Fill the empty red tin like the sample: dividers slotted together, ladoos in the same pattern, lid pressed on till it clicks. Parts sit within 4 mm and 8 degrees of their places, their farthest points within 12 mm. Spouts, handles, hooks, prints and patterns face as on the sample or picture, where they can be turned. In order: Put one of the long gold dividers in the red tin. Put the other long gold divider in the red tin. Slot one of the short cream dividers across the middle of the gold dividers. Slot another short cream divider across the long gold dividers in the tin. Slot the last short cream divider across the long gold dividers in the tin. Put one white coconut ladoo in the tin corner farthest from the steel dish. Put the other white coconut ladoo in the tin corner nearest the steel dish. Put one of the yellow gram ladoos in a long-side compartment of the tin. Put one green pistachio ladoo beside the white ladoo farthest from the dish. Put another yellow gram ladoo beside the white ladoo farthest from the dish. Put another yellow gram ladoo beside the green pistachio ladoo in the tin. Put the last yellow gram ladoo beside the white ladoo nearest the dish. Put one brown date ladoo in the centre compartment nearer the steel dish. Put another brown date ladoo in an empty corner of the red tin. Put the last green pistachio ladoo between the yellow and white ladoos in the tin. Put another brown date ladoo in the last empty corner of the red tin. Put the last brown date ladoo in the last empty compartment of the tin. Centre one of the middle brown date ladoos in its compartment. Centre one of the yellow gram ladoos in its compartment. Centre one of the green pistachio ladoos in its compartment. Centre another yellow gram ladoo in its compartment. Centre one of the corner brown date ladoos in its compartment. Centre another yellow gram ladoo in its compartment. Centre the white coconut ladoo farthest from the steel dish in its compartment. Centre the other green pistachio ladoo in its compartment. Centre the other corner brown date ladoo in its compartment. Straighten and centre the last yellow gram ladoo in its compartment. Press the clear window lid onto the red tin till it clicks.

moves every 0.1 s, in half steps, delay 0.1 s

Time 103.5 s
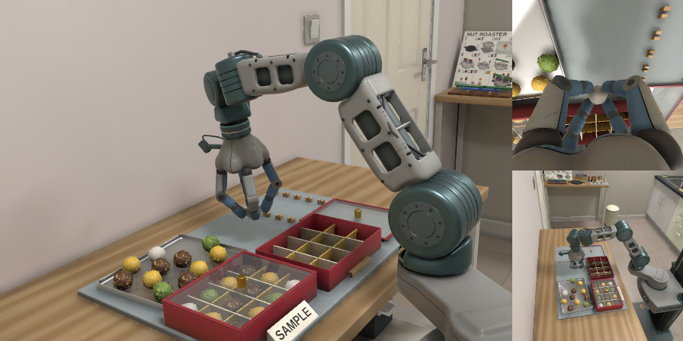C517 R495606526515599502598485515029t500476657i524500657m500524657r476500657e535530476

R593494476
R596498473
R596500471e589474475
R596500473e588480473
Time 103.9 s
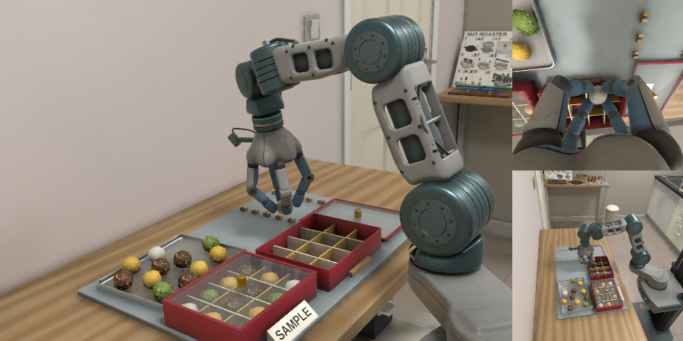C517 R513603521515599503598485515029t500476657i524500657m500524657r476500657e552522471

R599500474
R596500473
R593504474
R589510475
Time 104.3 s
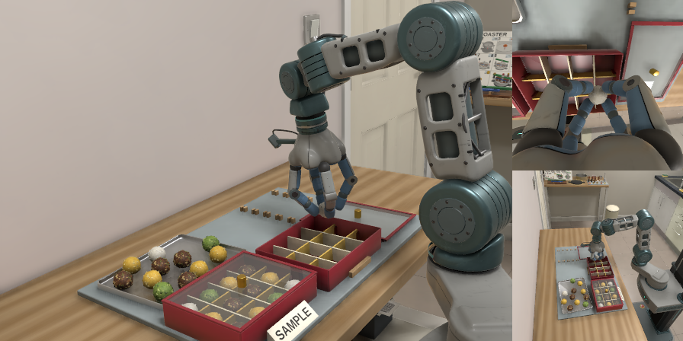C517 R534603515515599503598485515029t500476657i524500657m500524657r476500657e570518463

R568522481
R537536490
R512542497
R502540500
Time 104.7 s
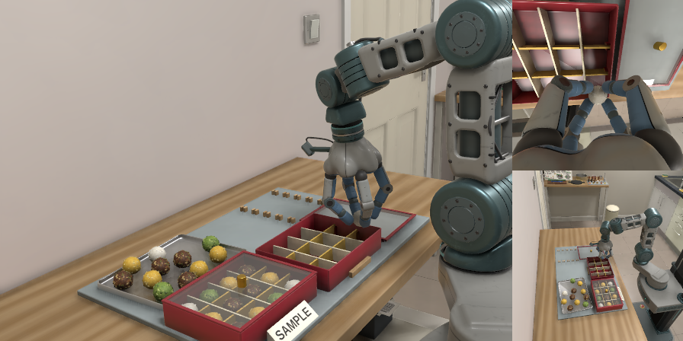C517 R548608511515599503598485516029t500476657i524500657m500524657r476500657e580517458

R500528500
hold
R500502500
hold
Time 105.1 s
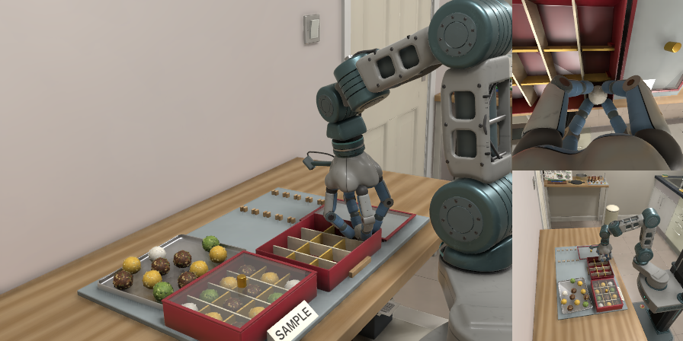C517 R548614511515599502598485515029t500476657i523500657m500524657r476500657e578517460

hold
Rt500502499i496500498m500496498r505500498
Rt500499500i499500500m500499500r501500500
Rt500498500i502500500m500502500r498500500
Rt500498500i502500500
hold
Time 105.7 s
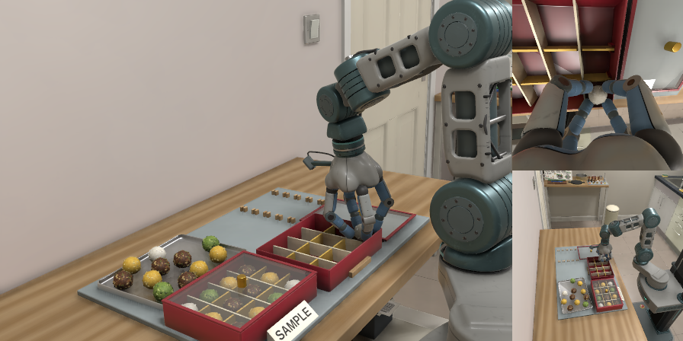C517 R548614511515599502598485515031t500475657i525500657m500525657r475500657e579517460

Rm500501500
R500490500r498500500
R500470500m500501500
R479460498500498502500i501500500
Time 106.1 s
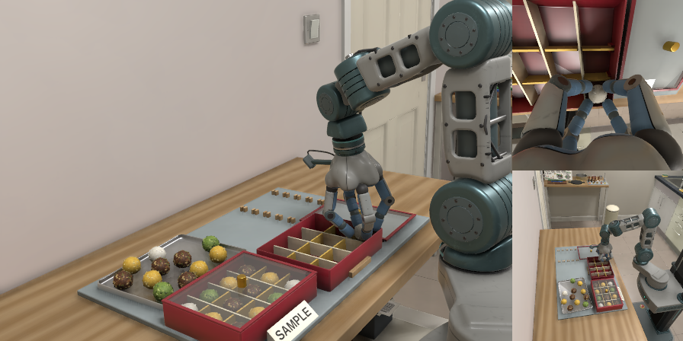C517 R548612511515599502598485515033t500474657i525500657m500526657r474500657e579517460

R448462497497492503500
R415474496495488505500t500499500i501500500
R394488494495486507500
R386498492494484510500
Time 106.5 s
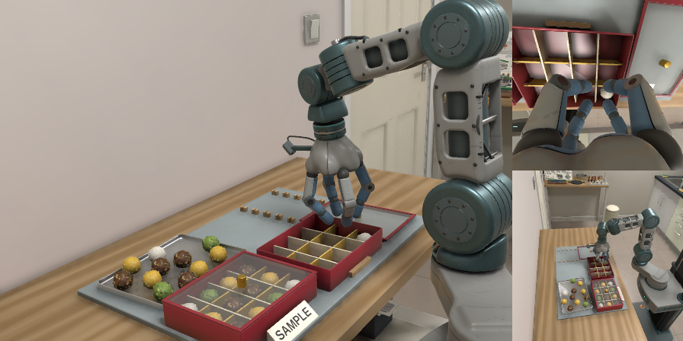C517 R535605511512599501597488522034t500474657i526500657m500527657r473500657e575517460

R381500491494484510500e441510531
R382500493494484511500
R384500493496484511500t500499500i501500500
R382502493496484511500
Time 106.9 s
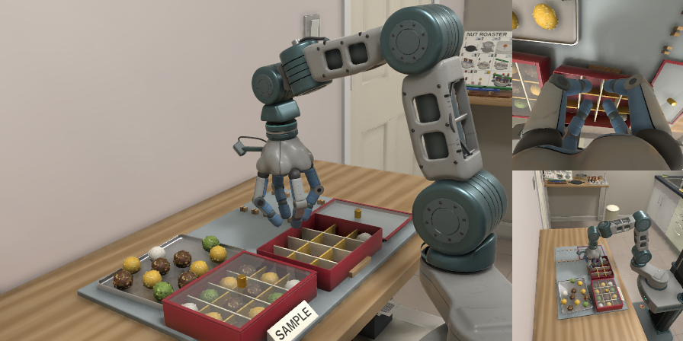C517 R510605509505600498594496533034t500473657i527500657m500527657r473500657e562519466

R382502493496484511500
R384500495496484511500
R384500493497484513500
R382502493497484513500
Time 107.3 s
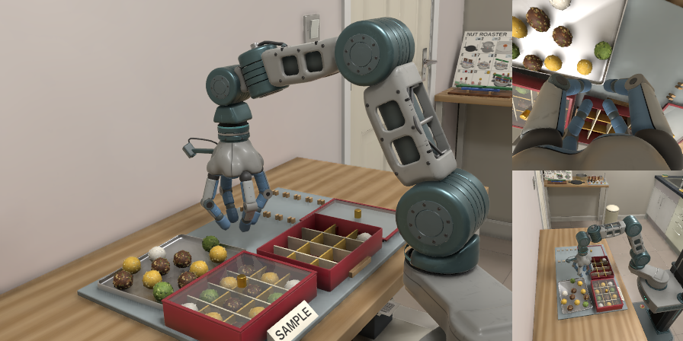C517 R485605507499600495589503545035t500472657i527500657m500527657r473500657e546524471

R382502493497484513500
R386502494496484511500
R392500495496486511500
R411500495498488511500
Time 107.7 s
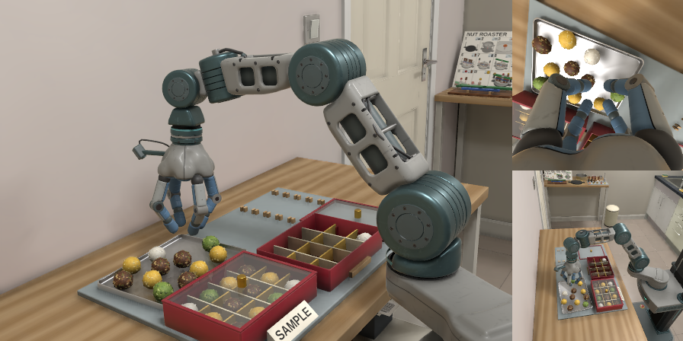C517 R460606506492599492583511555035t500472657i527500657m500527657r473500657e528531475

R438500497500492508500
R463500498499494506500
R482500500
R492500502
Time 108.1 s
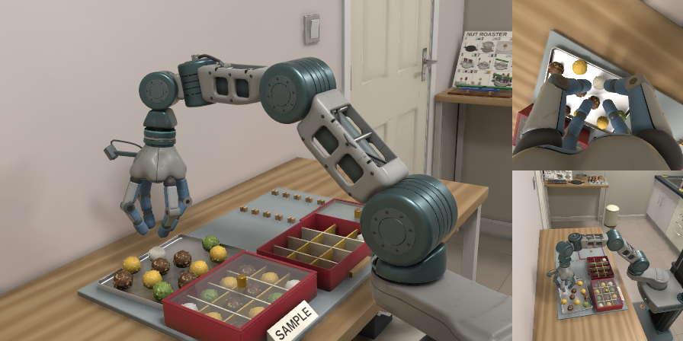C517 R448606505488599491579515560035t500472657i527500657m500527657r473500657e517538478

hold
R500498500
hold
hold
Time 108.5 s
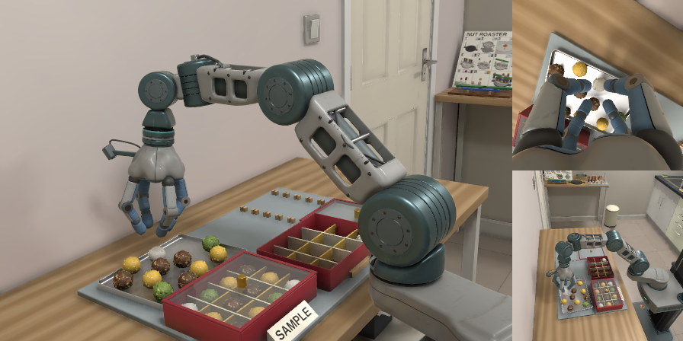C517 R447605505488599491579516559035t500472657i527500657m500527657r473500657e516539478

R500514500i501500500m500502500r498500500
R500528500e509506504
R502536500r499500500e509506504
R502534500e507504503
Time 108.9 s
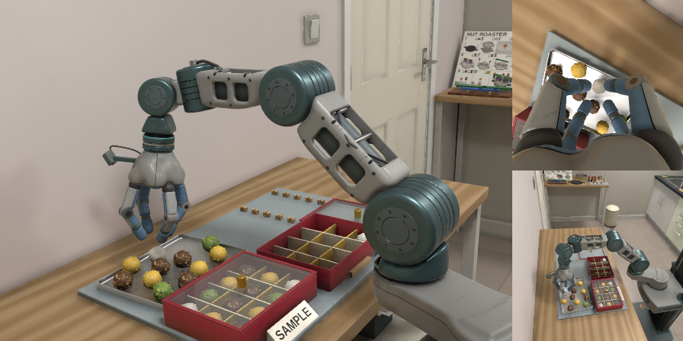C517 R447609505488599490579516559037t500472657i528500657m500528657r472500657e516539478

R500532498e504504501
R500530500
R500528502
R500526500
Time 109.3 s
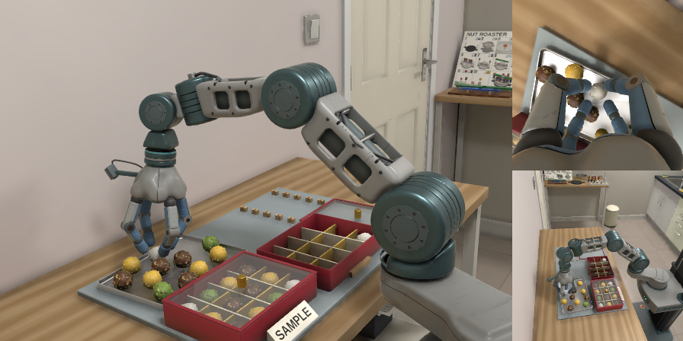C517 R447616505488599490579516559037t500472657i528500657m500529657r472500657e517540479

R500514500
R500504500
R500500500t500499501
hold
Rt500504500i497500500m500496500r504500500
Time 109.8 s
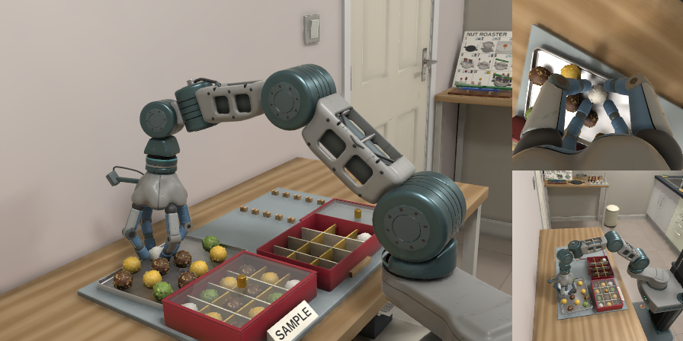C517 R447619505488599491579516559038t500472657i528500657m500529657r472500657e517541479

Rt500505500i497500501
Rt500505500i496500500m500496500r504500500
Rt500505500i496500500m500496500r504500500
Rt500499500i495500500m500501500r505500500
Rt500502499i498500499m500498499r502500499
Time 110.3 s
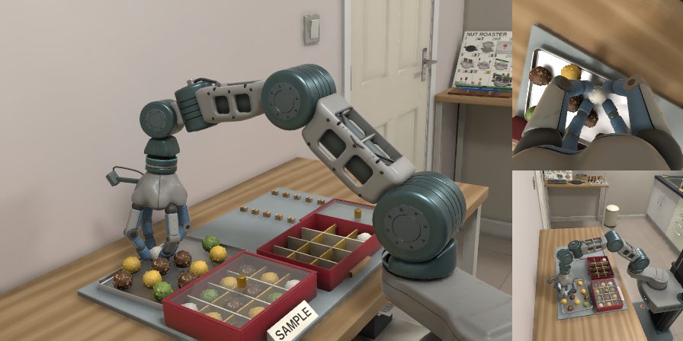C517 R447619505488599491579516559030t500476658i525500658m500525658r476500658e517541479

Rt500505498i494500497m500493497r506500497
Rt500508497i491500496m500490496r509500496
Ri491500496
Rt500506497
R500496500r508500496
R500480500
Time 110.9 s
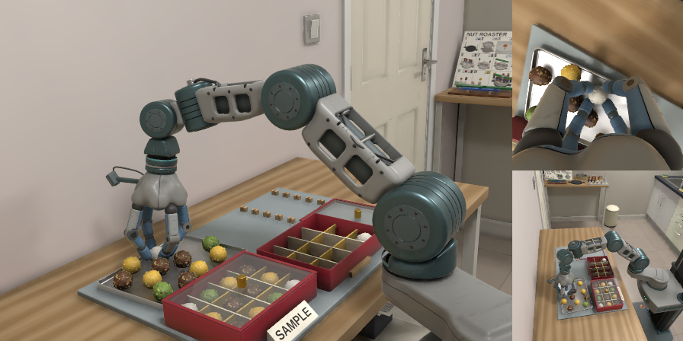C517 R447619505488599491579516559028t500477657i524500657m500525657r477500657e517541479

R500460500
R500448500
R504444499
R521446495500506500500
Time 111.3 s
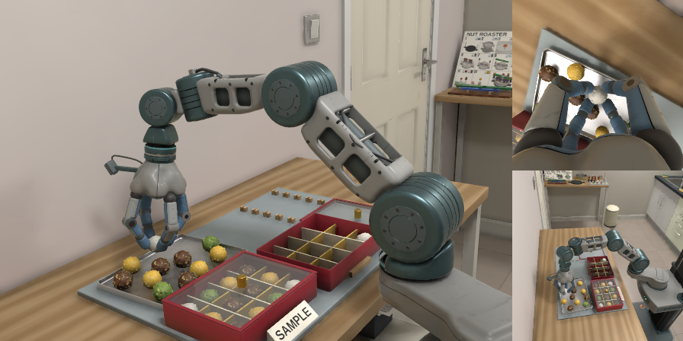C517 R447612505487599491579516559028t500477657i523500657m500525657r477500657e517539478

R545454492500512500500
R574472490500518498500
R593490486500522498500e593450478
R602498482500524500500
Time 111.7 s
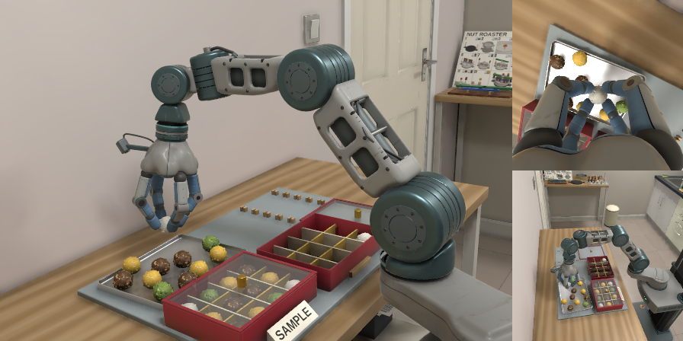C517 R456603504487599492583515553028t500477657i523500657m500525657r477500657e526532475

R607498483500524500500
R605500483500524498500
R602502482500524498500
R604500481500524498500
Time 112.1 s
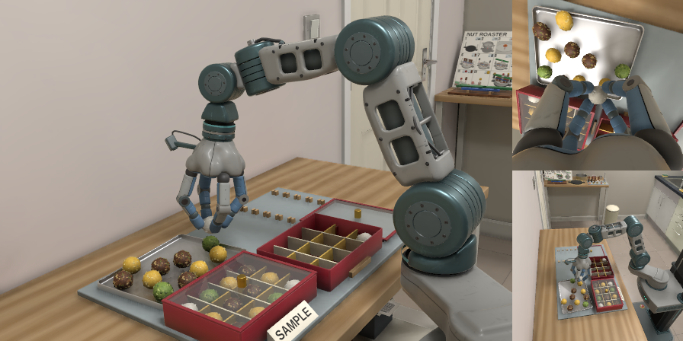C517 R478602500485599495592515537028t500477657i523500657m500525657r477500657e548522468

R602500482498524498500
R595510485498522498500
R581520488500518500500
R551534491500512500500
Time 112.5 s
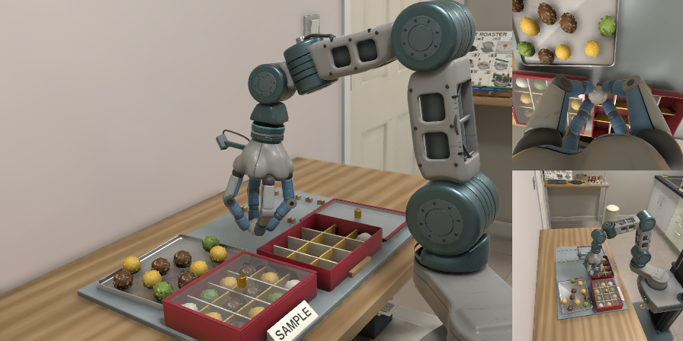C517 R500603496485599497597516520028t500477657i523500657m500525657r477500657e567517460

R521542495
R502544500
R500538500
R500522500
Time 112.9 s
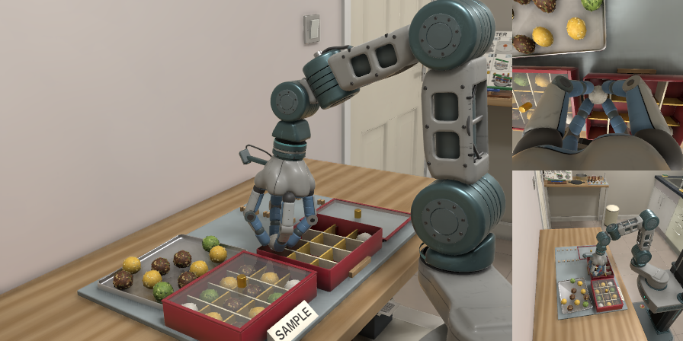C517 R506612495484599498598516515028t500477657i523500657m500525657r477500657e570517459

hold
hold
Rt500504499i493501497m500494498r506501498
Rt500501499i498500499m500498499r502500499
Rt500499500i501500500m500501500r499500500
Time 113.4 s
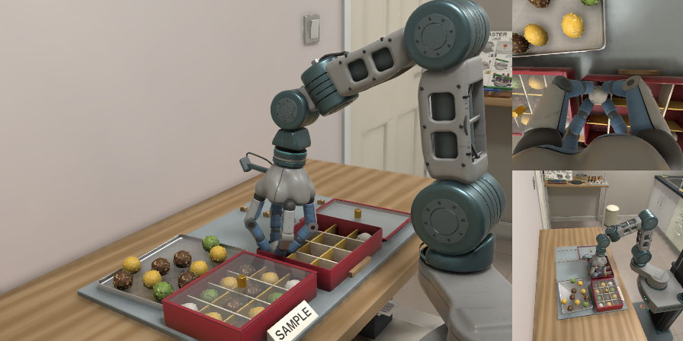C517 R506614495484599498598516515028t500477657i523500657m500524657r477500657e569517460

Rt500498500i502500500m500502500r498500500
R498498498t500499500
R498482498
R493464497e512500497
R473454498500496500500r499500500
